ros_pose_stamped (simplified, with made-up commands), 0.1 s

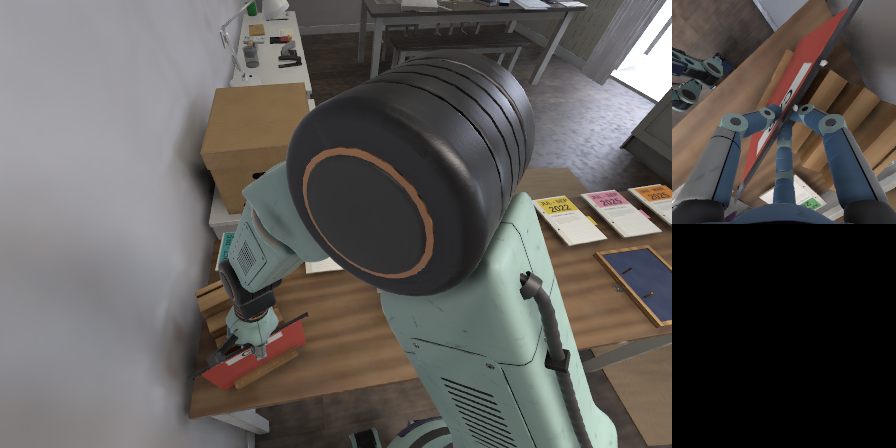R 269 341 905, -7 19 -98, 93 37 0, 7, tips 0 -12 148, 10 7 148, -10 7 148. Base. Camera 47 198 1538, 63 -10 -77, -16 -99 0
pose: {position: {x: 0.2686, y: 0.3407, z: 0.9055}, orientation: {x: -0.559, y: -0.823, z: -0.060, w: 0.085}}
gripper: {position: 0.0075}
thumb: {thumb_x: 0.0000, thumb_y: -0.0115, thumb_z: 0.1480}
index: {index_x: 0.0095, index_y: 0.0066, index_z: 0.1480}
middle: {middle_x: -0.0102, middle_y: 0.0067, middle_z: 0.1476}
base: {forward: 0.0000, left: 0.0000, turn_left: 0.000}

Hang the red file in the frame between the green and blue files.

pose: {position: {x: 0.2686, y: 0.3407, z: 0.9053}, orientation: {x: -0.559, y: -0.823, z: -0.060, w: 0.085}}
gripper: {position: 0.0000}
thumb: {thumb_x: 0.0000, thumb_y: -0.0035, thumb_z: 0.1450}
index: {index_x: 0.0025, index_y: 0.0016, index_z: 0.1440}
middle: {middle_x: -0.0022, middle_y: 0.0017, middle_z: 0.1436}
base: {forward: -0.0001, left: 0.0000, turn_left: 0.000}
